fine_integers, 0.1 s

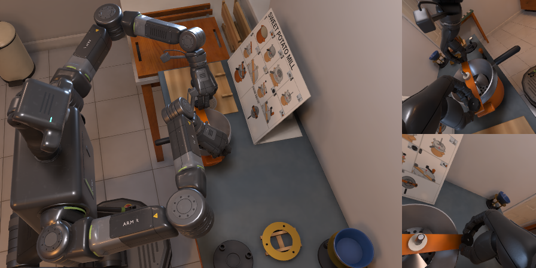R 471 29 150, 3 -2 -100, 90 -43 4, 20, tips 19 29 124, 25 63 125, 7 66 125, -10 43 56, -22 42 51. L 462 224 151, 0 -4 -100, -17 98 -4, 14, tips 9 -33 123, 24 -66 126, 6 -58 124, -10 -43 56, -22 -41 51. Base. Camera 306 -509 1182, 11 50 -86, 98 -20 1
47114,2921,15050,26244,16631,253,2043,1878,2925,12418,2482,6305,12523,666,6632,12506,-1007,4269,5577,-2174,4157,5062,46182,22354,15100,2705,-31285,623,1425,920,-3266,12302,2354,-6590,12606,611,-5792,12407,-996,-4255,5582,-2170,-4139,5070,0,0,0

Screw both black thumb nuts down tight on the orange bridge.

46931,2754,14975,23765,20118,273,2205,1867,2855,12409,2454,6334,12496,614,6643,12481,-1056,4222,5616,-2103,4075,5148,45919,22449,15039,6986,-30682,472,1617,968,-3119,12300,2372,-6641,12600,610,-5869,12388,-1006,-4276,5548,-2132,-4140,5074,-16,-10,0
